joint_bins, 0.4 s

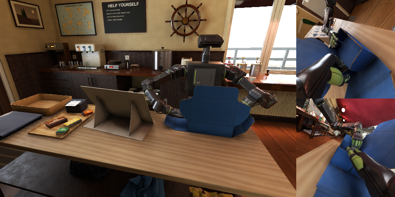R joints 67 46 -80 79 143 -59 -78, 479 -107 6, -12 48 -87, 7 88 47, 28, tips 52 105 74, 27 144 96, 4 153 102, -18 144 98, -40 123 85. L joints 55 38 -43 94 84 -77 -59, 524 133 46, 31 -5 -95, 7 100 -3, 0, tips 15 -37 124, 21 -53 126, 4 -51 125, -13 -49 122, -27 -49 109. Torso joints 327. Base. Camera 1386 -122 518, -90 -25 -36, -26 97 -1

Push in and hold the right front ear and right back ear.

128 128 128 128 128 128 128 88 129 127 128 128 128 129 128 128 128 128 128 128 128 129 127 126 131 129 133 126 130 134 127 128 152 128 128 106 128 128 103 128 128 100 128 127 104 129 128 128 128 128
